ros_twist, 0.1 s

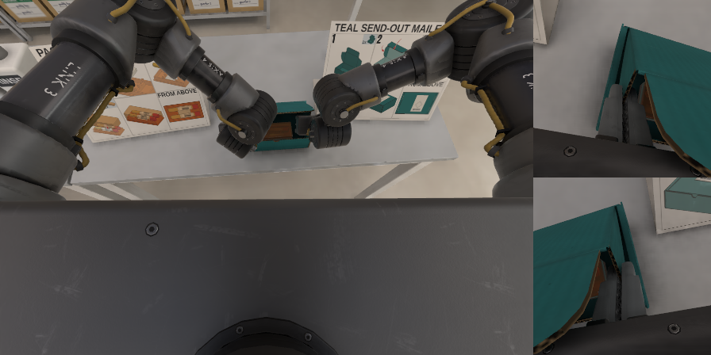R 513 -135 897, 66 5 -75, 3 -100 -4, 2. L 499 69 897, 66 4 -75, 10 -99 4, 3. Base. Camera 105 -1 1488, 35 0 -94, -1 -100 0

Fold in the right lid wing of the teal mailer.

right_twist: {linear: {x: -0.003, y: -0.002, z: 0.003}, angular: {x: -0.08, y: -0.04, z: -0.02}}
right_gripper: {position: 0.020}
left_twist: {linear: {x: 0.000, y: 0.000, z: 0.000}, angular: {x: 0.00, y: 0.00, z: 0.00}}
left_gripper: {position: 0.005}
cmd_vel: {linear: {x: 0.000, y: 0.000}, angular: {z: 0.00}}
